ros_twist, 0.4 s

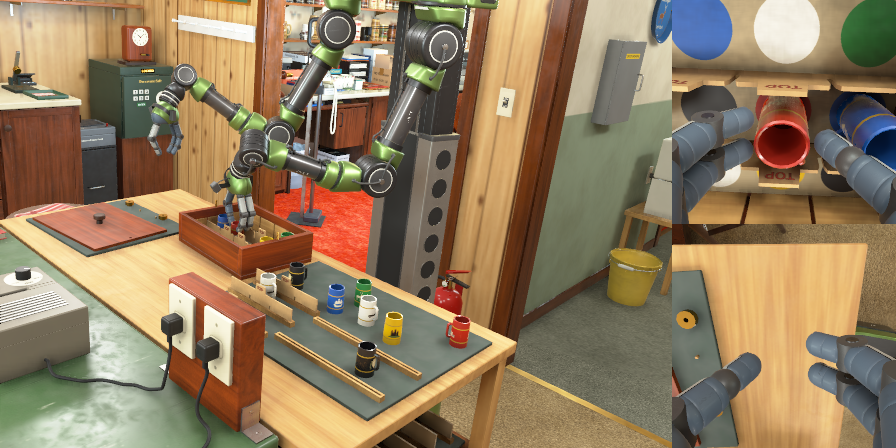R 555 -434 167, 0 0 -100, -96 -27 0, 30, tips 0 -24 146, 12 23 147, -12 23 147. L 528 15 69, -1 2 -100, 6 -100 -2, 40, tips 0 29 145, 12 -28 147, -12 -28 147. Base. Camera 1301 1477 675, -57 -75 -34, -81 58 9

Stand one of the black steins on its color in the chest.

right_twist: {linear: {x: 0.000, y: 0.000, z: 0.000}, angular: {x: 0.00, y: 0.00, z: 0.00}}
right_gripper: {position: 0.030}
right_thumb: {thumb_x: 0.000, thumb_y: 0.000, thumb_z: 0.000}
right_index: {index_x: 0.000, index_y: 0.000, index_z: 0.000}
right_middle: {middle_x: 0.000, middle_y: 0.000, middle_z: 0.000}
left_twist: {linear: {x: -0.001, y: 0.012, z: 0.086}, angular: {x: 0.00, y: 0.00, z: 0.00}}
left_gripper: {position: 0.040}
left_thumb: {thumb_x: 0.000, thumb_y: 0.000, thumb_z: 0.000}
left_index: {index_x: 0.000, index_y: 0.000, index_z: 0.000}
left_middle: {middle_x: 0.000, middle_y: 0.000, middle_z: 0.000}
cmd_vel: {linear: {x: 0.000, y: 0.000}, angular: {z: 0.000}}
